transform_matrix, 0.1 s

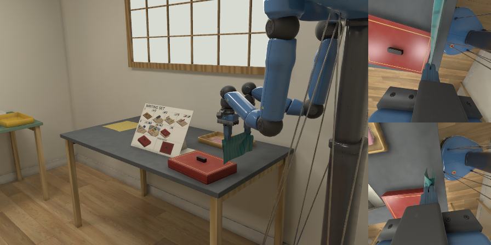R 401 -89 201, 0 0 -100, -100 1 0, 2. L 401 86 202, 0 1 -100, -100 0 0, 2. Base. Camera -472 1273 654, 68 -69 -25, -72 -70 -2
right matrix: -0.007 -1.000 0.000 0.401 -1.000 0.007 0.003 -0.089 -0.003 0.000 -1.000 0.201; gripper: 0.002
left matrix: -0.005 -1.000 -0.004 0.401 -1.000 0.005 0.009 0.086 -0.009 0.004 -1.000 0.202; gripper: 0.002
base: 0.000 0.000 0.000

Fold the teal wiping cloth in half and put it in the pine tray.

right matrix: -0.007 -1.000 0.000 0.401 -1.000 0.007 -0.002 -0.087 0.002 0.000 -1.000 0.201; gripper: 0.001
left matrix: -0.004 -1.000 -0.004 0.401 -1.000 0.004 0.008 0.089 -0.008 0.004 -1.000 0.202; gripper: 0.000
base: 0.007 -0.008 0.011
